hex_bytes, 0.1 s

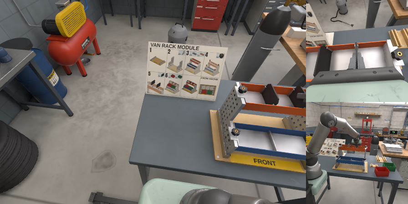R 576 433 376, 10 72 69, 99 0 -14, 3. Base. Camera 682, 0 78 63, 100 0 0

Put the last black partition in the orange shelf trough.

7FB801804800800800C80800800800
